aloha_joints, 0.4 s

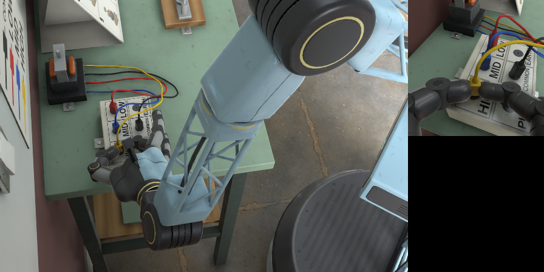R joints -46 50 7 112 91 -66 70, 633 336 64, 74 -47 -48, -53 -85 0, 6, tips 0 -17 157, 30 96 176, 0 12 159, -30 95 176. Torso joints 494. Camera 234 774 1142, 21 -44 -87, -86 -50 4
[-0.807, 0.879, 0.118, 1.956, 1.588, -1.147, 1.214, 0.04, 0.000, -0.017, 0.157, 0.030, 0.096, 0.176, 0.000, 0.012, 0.159, -0.030, 0.095, 0.176, 0.494]

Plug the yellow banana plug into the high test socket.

[-0.808, 0.906, 0.115, 1.944, 1.579, -1.144, 1.229, 0.00, 0.000, 0.004, 0.144, 0.030, 0.095, 0.176, 0.000, -0.019, 0.137, -0.030, 0.094, 0.176, 0.494]
